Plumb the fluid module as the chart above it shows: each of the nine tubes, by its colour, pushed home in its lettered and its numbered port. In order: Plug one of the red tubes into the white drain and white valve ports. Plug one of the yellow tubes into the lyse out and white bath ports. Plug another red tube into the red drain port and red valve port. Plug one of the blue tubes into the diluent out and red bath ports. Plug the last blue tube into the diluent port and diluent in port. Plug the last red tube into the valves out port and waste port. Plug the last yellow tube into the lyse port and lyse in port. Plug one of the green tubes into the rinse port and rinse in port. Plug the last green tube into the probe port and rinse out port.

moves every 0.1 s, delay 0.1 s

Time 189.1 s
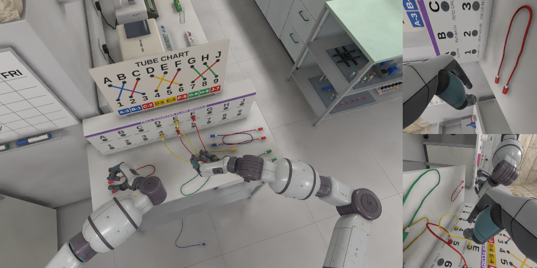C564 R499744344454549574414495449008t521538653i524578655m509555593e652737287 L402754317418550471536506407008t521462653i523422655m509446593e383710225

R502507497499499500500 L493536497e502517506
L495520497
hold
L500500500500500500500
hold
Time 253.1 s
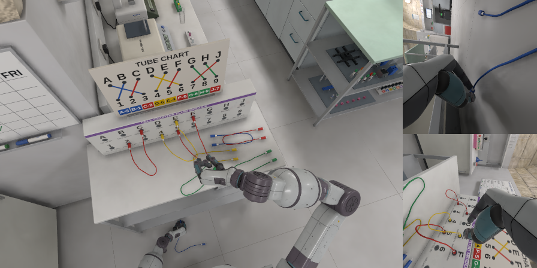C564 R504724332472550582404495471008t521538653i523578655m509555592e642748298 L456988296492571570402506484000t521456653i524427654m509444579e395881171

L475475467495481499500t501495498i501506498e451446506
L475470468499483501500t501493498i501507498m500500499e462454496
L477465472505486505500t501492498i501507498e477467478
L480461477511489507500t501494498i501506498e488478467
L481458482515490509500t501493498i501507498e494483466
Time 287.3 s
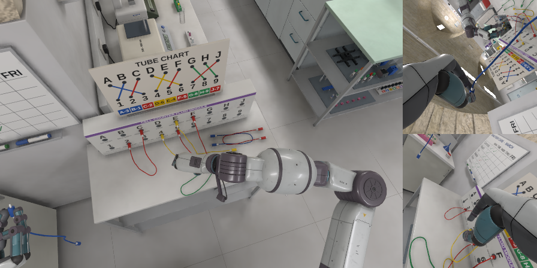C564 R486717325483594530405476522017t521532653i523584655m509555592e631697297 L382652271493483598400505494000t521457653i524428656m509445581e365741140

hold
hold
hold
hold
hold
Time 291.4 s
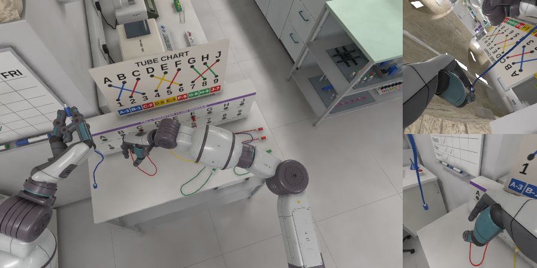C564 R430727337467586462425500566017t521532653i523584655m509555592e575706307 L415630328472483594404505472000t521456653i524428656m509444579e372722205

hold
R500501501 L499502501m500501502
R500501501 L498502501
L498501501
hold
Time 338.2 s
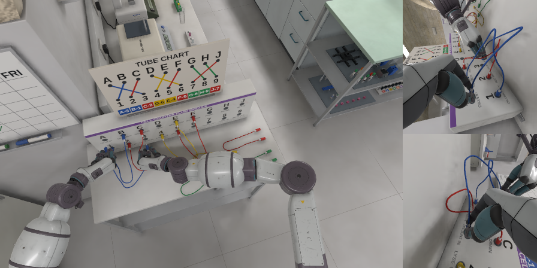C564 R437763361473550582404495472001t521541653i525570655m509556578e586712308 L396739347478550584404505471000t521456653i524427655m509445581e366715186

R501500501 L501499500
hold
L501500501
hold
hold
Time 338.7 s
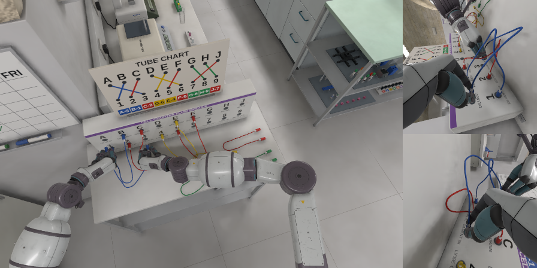C564 R438763361473550582404495472001t521541653i525570655m509556578e586712308 L396739348478550584404505471000t521456653i524427655m509445581e366715186

hold
R497501506502500501500t501514496i502485495 L497500507498500499500t501493499i501507498
R494502512503500501500t502520494i503480493m500499501 L495501515497500499500t501491498i501509497m500500499
R494503515t502520493i504479492 L495501518m500500498
R496501514t503521494 L495502514t502491497
R498500509t503521493i504478491 L496500508e502499507
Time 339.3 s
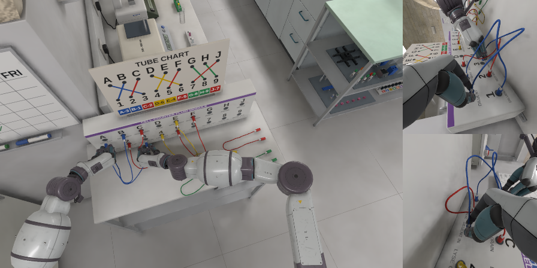C564 R436764366473548584404495472000t521542653i526569656m509555579e584714309 L395740354478552582404505471000t521456653i524427655m509445580e367715192

R499499505 L498498505e502497507
R498499503 L500498504i501510497m500499499e501498504
R497500503e495498500 L502500505e502499504
R498503503e497499500 L500503504e502502504
R498499504e499497499 Le501499503
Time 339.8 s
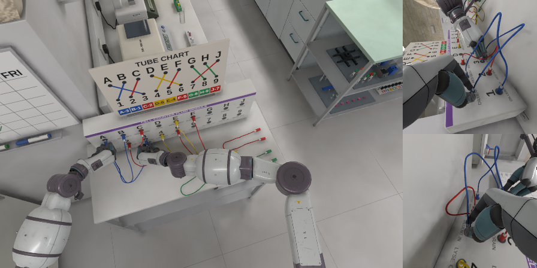C564 R435763368473547584404495472000t521542653i526569655m509555579e583713308 L394738356478552583404505471000t523451651i525434653m509444579e368715195

Re499501500 L498504500t500497499i501505498
Lt500495499i501507498
L499501501t499504502i500498502m499502514
Lt499501502i500499502
Lt499500501i500501501
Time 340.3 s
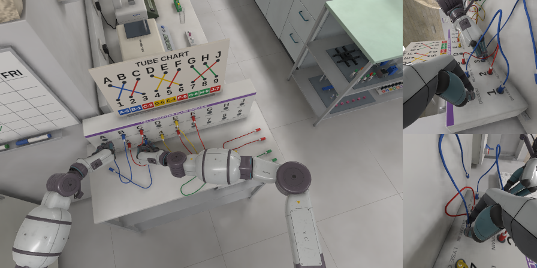C564 R435764368473548584404495472000t521542653i526569655m509555579e582713309 L394739356478552583404505471000t522453653i525433655m508446590e368715195

R500501500 Lt500497500i500503500
Lt500499500
R499501501 Lt500494499i501507498m500500499
Lt501489497i502512496m501500496
Lt501486495i502514495
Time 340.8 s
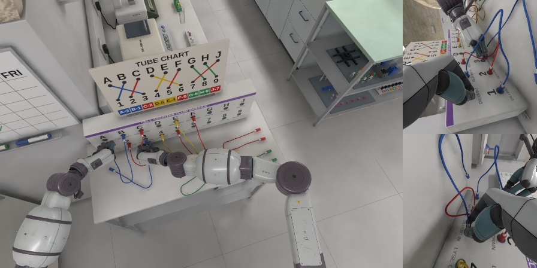C564 R435764368473548584404495472000t521542653i526569655m509555579e583714309 L394739356478552583404505471000t521451653i525435655m508446592e368715195

Lt501488496i502512496m500500496
R499500500 L500501499t501492497i502508497m500500499
R500499497 L500501495t500501498i500498499m500500502
R501499494 L501501492t500510500i499487501m500500504
R501499491 L502500491t500511500i497479502m500500504
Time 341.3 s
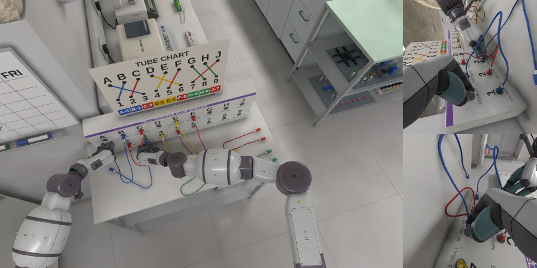C564 R435764367473548584404495472000t521542653i526569655m509555579e583713309 L394740355478552582404505471000t521454653i526437655m509446589e368715194

R502500488 L503499489i498484501
R504500486 L504500486t500504500i499494499
R507501483 L505500482m500500501
R507500478 L508500478
R506500482 L506500482e496497483
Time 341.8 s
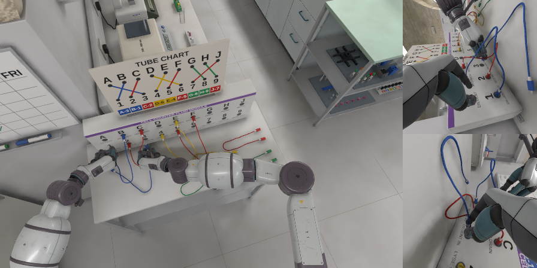C564 R438764359473547584404495472000t520542653i526569655m509555579e587715309 L396740347478552583404505471009t521463653i523421655m509446593e366715186

L503500491
R501501499500500500500
Lt500499500
hold
hold
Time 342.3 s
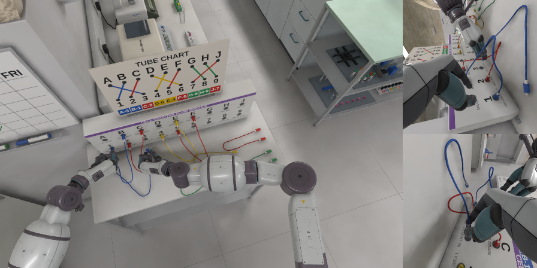C564 R438764357473547584404495472000t520542653i526569655m509555579e588716309 L397740344478552583404505471008t521462653i523421655m509446593e365715184

hold
R512494504 L502482494
R525486507 L503465488
R532472507 L504458486
R528460502e517483497 L505467488e500488494
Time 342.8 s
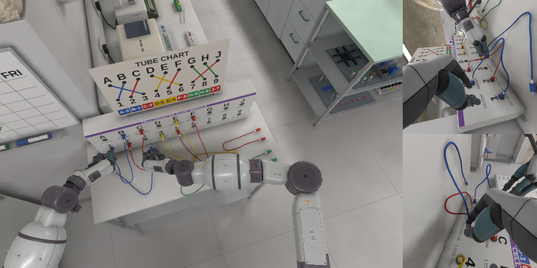C564 R444760358473547584404495472000t520542653i526569655m509555579e593714308 L398731341478552583404505471008t521462653i523421655m509446593e365713182

R519451498e518455491 L502482494e500493497
R511448493e508463493 L498493497500499500500e500495497
R504445486e505446488 L494496492499493500500e500492490
R500460477 L492489483500486500500e499487479
R496472474 L491484477501481501500
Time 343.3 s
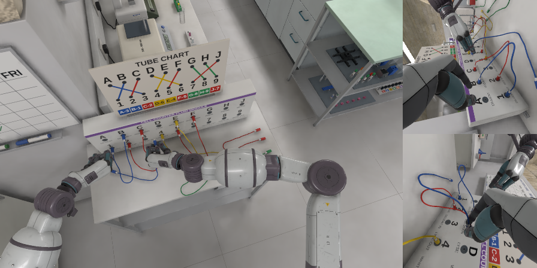C564 R451733353472547584404494471000t520542653i526569655m509555579e602691303 L396723336470552580407505462008t521462653i523421655m509446593e365707176

R493494473 L490484474501479501500
R490509476 L488489475500477500500
R488516476 L486493476500475500500e498505484
R487520479 L483498477501474501500e498509490
R485531492 L484511486501477501500
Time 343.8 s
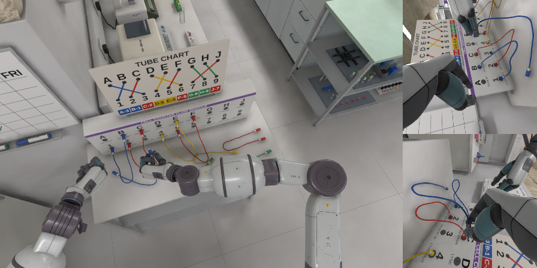C564 R446736340472548584404495472000t520542653i526569655m509555579e598694305 L389717322441551562430505429008t521462653i523421655m509446593e364707166

R484542511e483531509 L485526497501483501500
R485550527 L489541511500490500500
R487547534 L491548519
R490543534 L494551520
R492534529e489524503 L496552517
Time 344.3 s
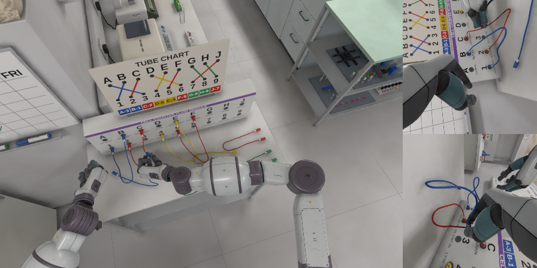C564 R439758352473548584404495472000t520542653i526569655m509555579e590711308 L383736326431550552442505418008t521462653i523421655m509446593e364711172

R495521517 L498555511
R498508507 L501556509e500514511
L512552511e502512518
L524542516
L530527518
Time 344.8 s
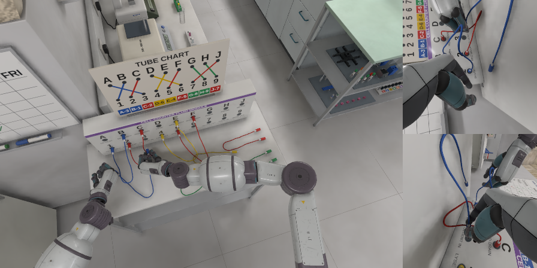C564 R438763356473547584404495472000t520542653i526569655m509555579e588714309 L386762333431550552442505419008t521462653i523421655m509446593e364718180

L527514516
L516504509
L506501502
Li500501500
hold
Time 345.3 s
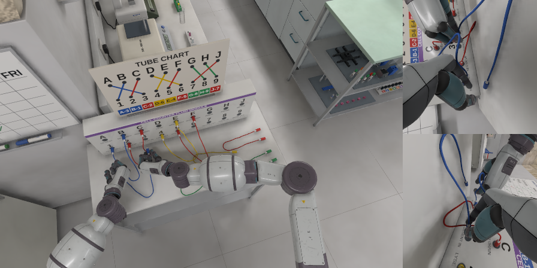C564 R438764356473547584404495472000t520542653i526569655m509555579e588714309 L394766337431550552442505418008t521462653i523421655m509446593e366720187

hold
L501500500500501500500
L509500494500506500500
L516500489500510500500
L513500490
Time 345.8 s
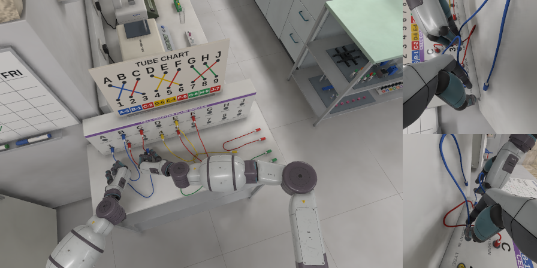C564 R438764357473547584404495472000t520542653i526569655m509555579e588714309 L398766335435550557437505423008t521462653i524422655m509446593e365720184

L505500495500503500500
hold
L500501501
hold
hold
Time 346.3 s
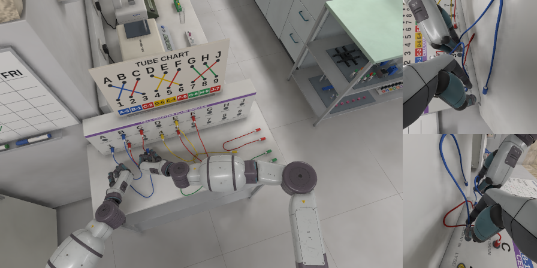C564 R438764357473547584404495472000t520542653i526569655m509555579e588714309 L399766334436550559434505425008t521462653i524422655m509446593e365720183

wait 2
L500502500
L500505500
L500507500
L500507500
L500506500
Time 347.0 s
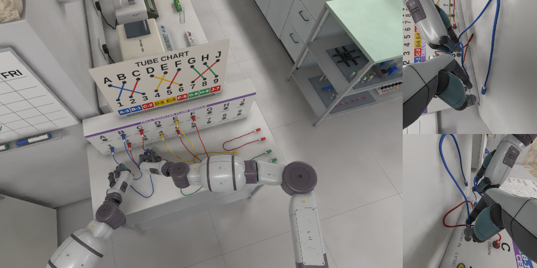C564 R438764356473547584404495472000t520542653i526569655m509555579e588714309 L399767334436550559435505425008t521462653i524422655m509446593e365721183

L500505500e500498501
L500506500
L500506500
L500506500
L500506500
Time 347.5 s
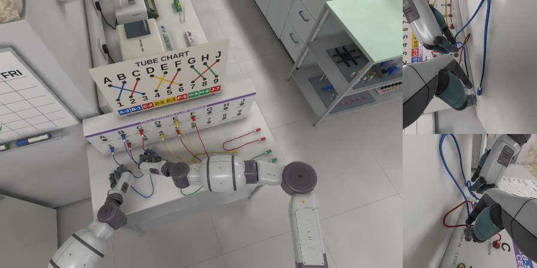C564 R438764356473547584404495472000t520542653i526569655m509555579e588714309 L399770334436550559435505425008t521462653i524422655m509446593e365721184

L500507500
L500507500
L500506500
L500505500
L500506500
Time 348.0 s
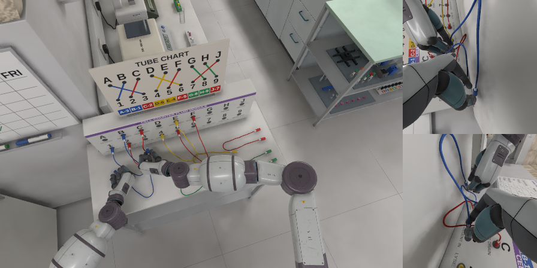C564 R438764356473547584404495472000t520542653i526569655m509555579e588714309 L399774334436550559435505425008t521462653i524422655m509446593e365723184

L500506500
L500507500
L500505500
hold
Lt501500501
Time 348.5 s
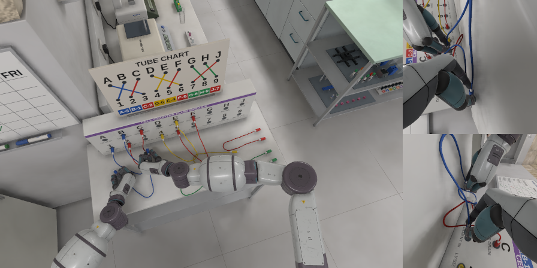C564 R438764356473547584404495472000t520542653i526569655m509555579e588714309 L399776334436550559434505425007t520462653i523422655m509446593e365724184

Lt502500501
hold
Lt501498500i500503500
Lt501494500i500505500
Li501506500
Lt501494500i501507500
Lt501495500i501508500
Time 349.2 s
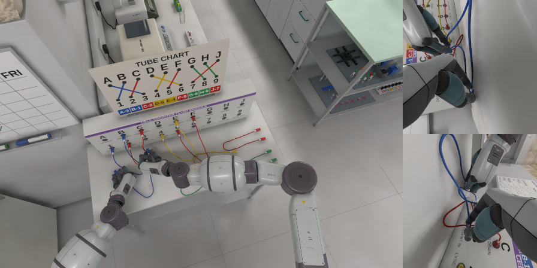C564 R438764356473547584404495472000t520542653i526569655m509555579e588714309 L399776334436550559434505425001t521457653i524424656m509446593e365724184

Lt501498499i501505498
Lt501491498i502511497m500500498
Lt502486496i503516495m500501496
Lt502485496i503517495
Lm500500496
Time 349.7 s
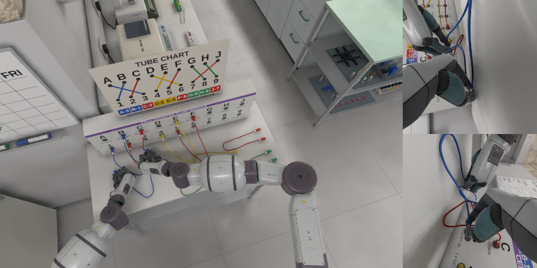C564 R438764356473547584404495472000t520542653i526569655m509555579e588714309 L399776334436550559434505425000t521455654i524427656m509446590e365724184

Lm500500496
Lm500500496
Lm500500496
Rt503520494i502480492m500501499 L495501497t502483494i503520493m500500496
L487497491t502482494m500500496
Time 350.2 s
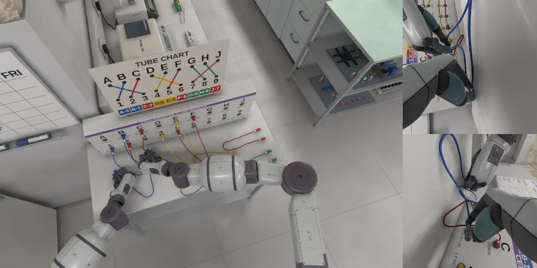C564 R438764356473547584404495472000t520542653i526569655m509555579e588714309 L399776334436550559434506425000t521455654i524427656m509446584e365724184

Rt503519494i503481493 L478491485m500500496
L472485479t502484495i503518494m500499497
Rt503518494 L473478480500503500500t502489497i502513496m500499498
L480470486500509500500t502491498i502512497m500498498e497483469
Rt503518495 L489463495500513500500t502490497
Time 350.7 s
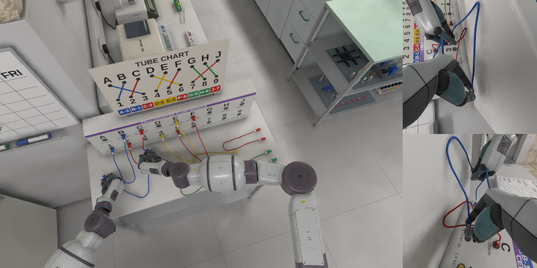C564 R438764356473547584404495472000t520542653i527569656m509556578e588714309 L388769326438550561432505427000t521455654i524427656m509445579e363722172

Ri501482493 L496464500500514500500
L499468502499513500500t501487496i502514496
L499472503500512499500t502485496i503515495
L500474504500511499500t502484495i503517494e502485500
L500477505500510500500t502482494i503518493e501491501
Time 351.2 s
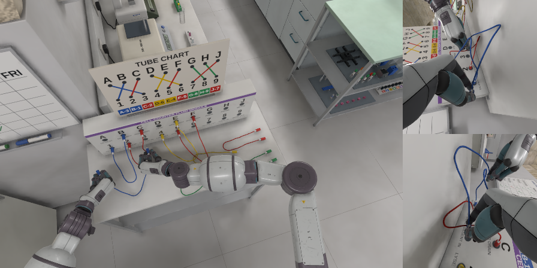C564 R438764356473547584404495472001t519542653i525569655m509556578e588715309 L387752327455550574416505445000t521456654i525428656m509444578e363711164

L502478506500510500500t502484495i501515495e500499503
L508479514500512500500t502490497i501510497e500502512
L515481523499514500500
R499501502 L520484532500514500500t502490497
R499500505 L520488536500512500500t502488496i502512496
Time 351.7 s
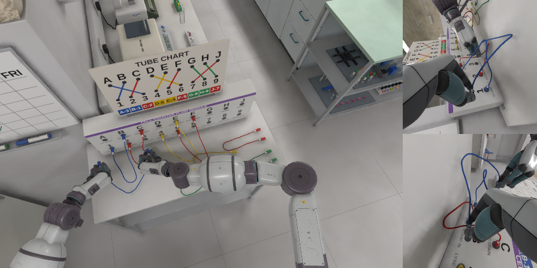C564 R438764356473547584404495472001t519542653i525569655m509556578e588714309 L391742334470550581408505462000t520456654i524428656m509444578e363711170

R499498509498500499500 L513494534500508500500t502486496i502514495
R498497513497500499500 L504497530t502489497i501511497
R498497511 L499499518501501500500t503488497i502512497e504500518
R498499504 L499500507t502488497i502511497e502498508
Lt502489497
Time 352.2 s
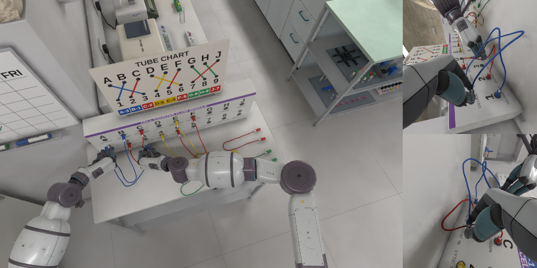C564 R437763361473550582404495472001t519542653i525569655m509556578e586711308 L396739348478550584404505472000t521456654i524428656m509444578e366712186

hold
hold
hold
R500502500
L499500499
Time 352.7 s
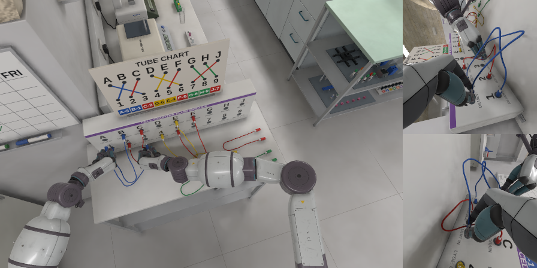C564 R437763361473550582404495472001t519542653i525569655m509556578e586711308 L396739348478550584404505471000t521456654i524428656m509444578e366712186

R500501499
hold
hold
hold
R498501506501500500500t503520494i503480493 L498500507498500499500t502488497
R496503512t504521493i504479492 L496499513497501499500i501512496
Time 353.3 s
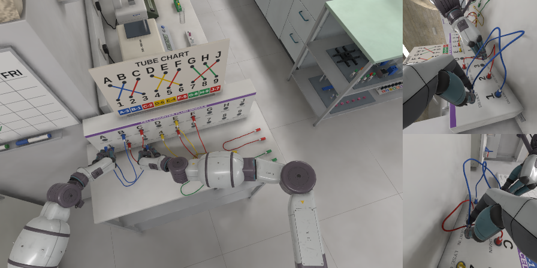C564 R437763361473550582404495472001t519542653i525569655m509556578e585712308 L396739348478550584404505471000t521456654i524428656m509444578e366712187

R495503515501500500500i504478492 L495500515
R496502514t504521493 L495502512499500500500t503487496i502512496
R497500509 L497500509
R498499505 L498499506
R498499503 L500500504
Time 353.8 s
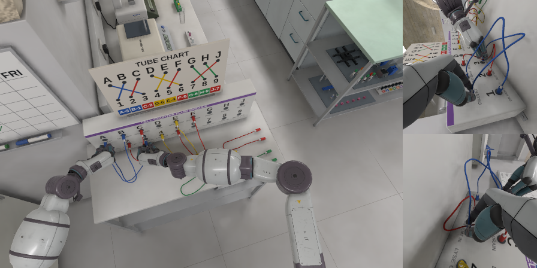C564 R435764367473549583404495472000t519542653i526569656m509556578e583712309 L394739354479552583404505472000t521456654i524428656m509444578e368712193

R497500503 L501500504
R498501503 L500501504
R500501504 L498501503t502487496i502513496
R501501505 L498502503t501485495i502515495
Lt502483495i503517494
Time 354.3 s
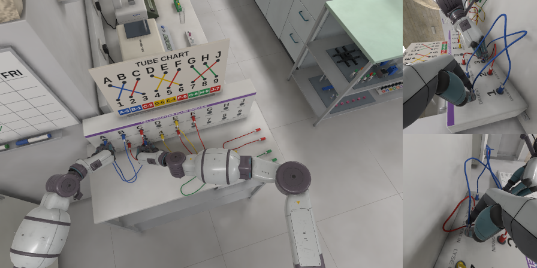C564 R435764367473549583404495472000t519542653i526569656m509556578e582712308 L394739355479552583404505472000t522455654i524428656m509444578e368712194

Lt502481494i503519493
Lt502479493i503521492
Lt502477492i503522492
hold
Lt503478492
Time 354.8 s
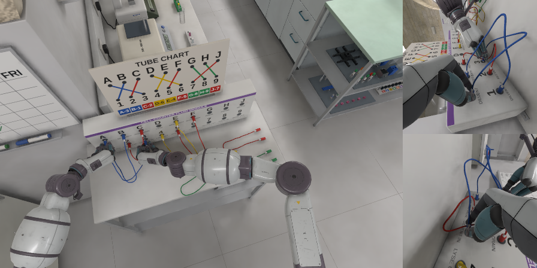C564 R435764367473549583404495472000t519542653i526569656m509556578e582712308 L394739355479552583404505472000t521455654i524428656m509444578e368713194

hold
Rt504522493i503477491 Lt503477492i504523491
R500501506 L499502504i504524491
R500502508 L498502506
R500502509 L498502507
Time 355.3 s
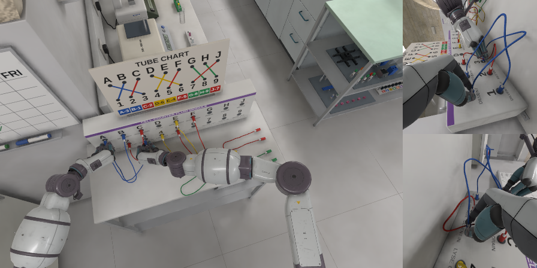C564 R435764367473549583404495472000t519542653i528569656m509556578e582712308 L394739355479552583404505472000t521455654i524428656m509444578e368713194

R499503509 L497503507
R499503509
hold
hold
hold
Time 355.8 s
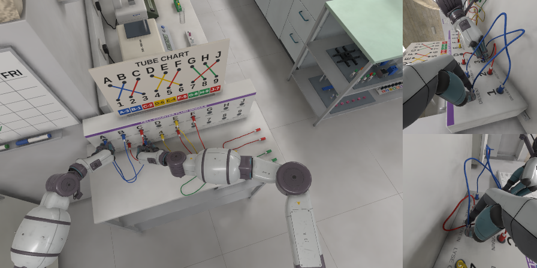C564 R435764368473549583404495472000t519542653i528568656m509556578e582712308 L394739355479552583404505472000t522455654i524428656m509444578e368713195

L497503507
hold
L497503508
Le501496504
hold
hold
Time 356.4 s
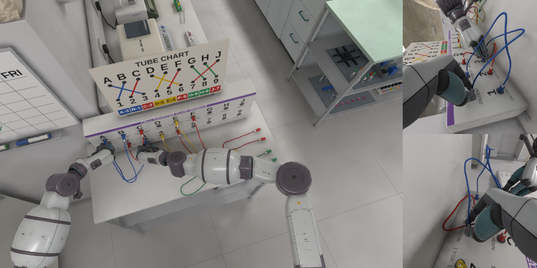C564 R435764368473549583404495472000t519542653i529568656m509556578e582712308 L394739356479552583404505472000t522455654i524428656m509444578e368712195

hold
L496504507
hold
Lt501477492
hold
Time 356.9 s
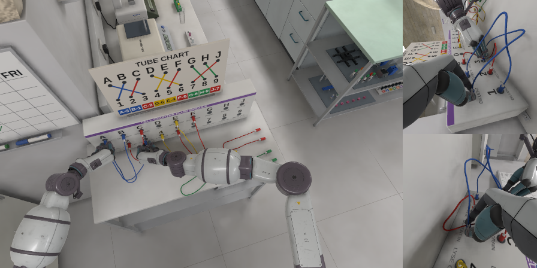C564 R435764368473549583404495472000t519542653i529568656m509556578e582712308 L394739356479552583404505472000t522455654i524428656m509444578e368712195

hold
hold
R500502504 L498503504t500479493i504523492
R501501499t505520494i500480492 L499503501i504522492
R501501496t505519494 Lt501480493i504521492
R501501494t505516496i499483494 Lt501481494i503520493
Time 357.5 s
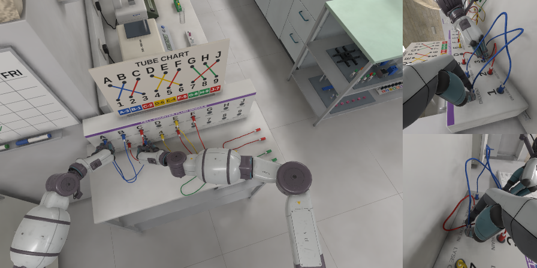C564 R435764367473549583404495472000t517543653i528568656m509556578e582712309 L394739356479552583404505472000t521455654i524428656m509444578e368712194

R501500494t505511498i498488496
R501501495i499488496 L499501502
Li503519493
Ri502487496
hold
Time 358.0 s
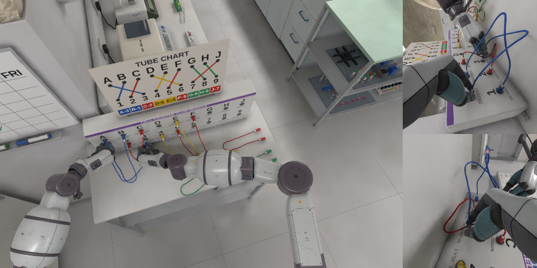C564 R436764365473549583404495472001t519541654i524569656m509556578e584713309 L394739355479552583404505472000t521455654i524428656m509444578e368712194

hold
Rt503514496i502486496
R500500501t503517495i503483494
R501500503t503518495i503482494
R501500504t503519495i503481494
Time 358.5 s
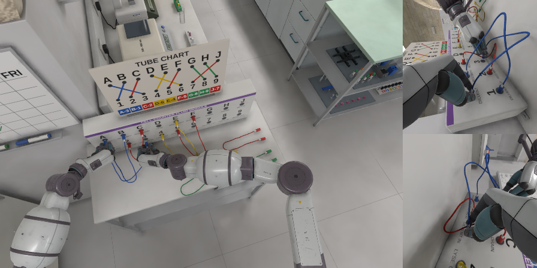C564 R436764365473549583404495472001t519541654i524569656m509556578e584712309 L394739355479552583404505472000t521455654i524428656m509444578e368712194

R501501504
R499501504t503519494i503480493e498498500
R499501505t504522494i504480493e499496499
R498500505i504480493e498496499
R496499504t504522493i504479492e495499500
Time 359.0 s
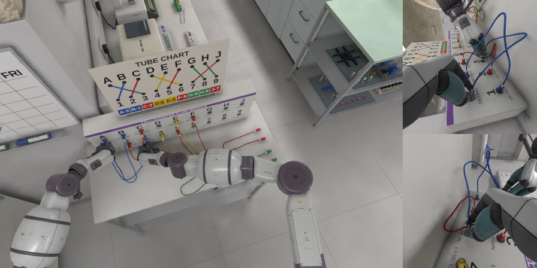C564 R436764367473549583404495472001t519541654i525568656m509556578e583712309 L394740355479552583404505472000t520455654i524428656m509444578e368712194

R497504503t504523493i502478492e497501500
R498502504t504524492i501477491
R499499504t504526492i500475490
hold
Rt505525492
